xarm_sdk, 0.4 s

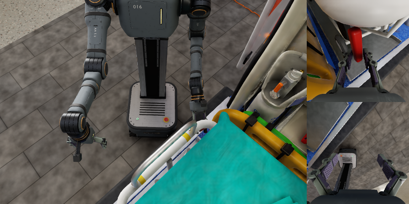R 642 -215 1032, 0 0 -100, 0 -100 0, 106. L 487 269 870, 87 13 -48, 18 -98 7, 31. Camera 941 65 1937, -49 -3 -87, -4 100 -1
right.set_servo_cartesian([641.8, -215.5, 1032.4, 179.9, 0.2, 0.0])
right.set_gripper_position(850)
left.set_servo_cartesian([486.7, 268.9, 870.4, 172.2, -61.0, 17.2])
left.set_gripper_position(247)

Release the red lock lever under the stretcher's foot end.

right.set_servo_cartesian([641.2, -216.3, 1032.7, 180.0, 0.1, 0.0])
left.set_servo_cartesian([463.3, 246.2, 889.3, 168.4, -55.6, 19.9])
left.set_gripper_position(0)
